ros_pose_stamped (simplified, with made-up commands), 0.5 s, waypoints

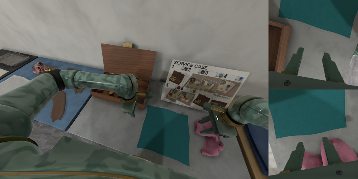R 345 -272 146, 0 18 -98, 100 -1 -1, 40. L 342 72 148, 0 -16 -99, -100 1 0, 42. Base. Head 14 52. Camera 131 16 610, 60 16 -78, 25 -97 0
right_pose: {position: {x: 0.3453, y: -0.2717, z: 0.1456}, orientation: {x: -0.708, y: -0.701, z: -0.061, w: 0.066}}
right_gripper: {position: 0.0404}
left_pose: {position: {x: 0.3425, y: 0.0717, z: 0.1479}, orientation: {x: 0.703, y: -0.707, z: 0.057, w: 0.058}}
left_gripper: {position: 0.0421}
base: {forward: 0.0000, left: 0.0000, turn_left: 0.000}
head: {pan: 0.252, tilt: 0.899}

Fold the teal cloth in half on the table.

right_pose: {position: {x: 0.3455, y: -0.2698, z: 0.1461}, orientation: {x: -0.708, y: -0.701, z: -0.060, w: 0.065}}
left_pose: {position: {x: 0.3427, y: 0.0736, z: 0.1477}, orientation: {x: 0.703, y: -0.707, z: 0.058, w: 0.059}}
base: {forward: -0.0042, left: -0.0214, turn_left: -0.035}
head: {pan: 0.253, tilt: 0.898}
